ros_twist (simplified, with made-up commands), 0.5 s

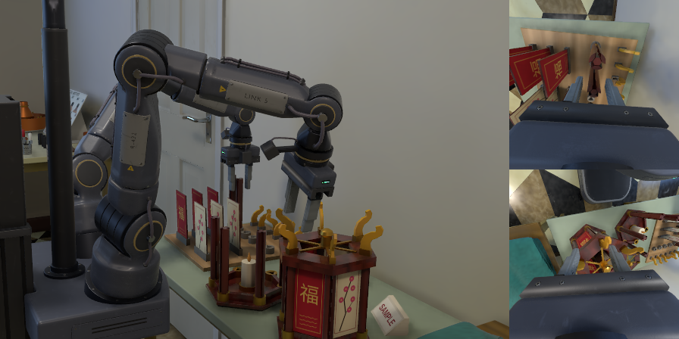R 322 -407 292, 1 29 -96, 1 96 29, 56. L 562 294 163, 0 0 -100, 100 -1 0, 42. Base. Camera -312 -1381 642, 47 85 -22, 88 -48 2

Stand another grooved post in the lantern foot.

right_twist: {linear: {x: 0.000, y: 0.000, z: 0.000}, angular: {x: 0.00, y: 0.00, z: 0.00}}
right_gripper: {position: 0.056}
left_twist: {linear: {x: 0.000, y: 0.000, z: -0.019}, angular: {x: 0.00, y: 0.00, z: 0.00}}
left_gripper: {position: 0.002}
cmd_vel: {linear: {x: 0.000, y: 0.000}, angular: {z: 0.000}}
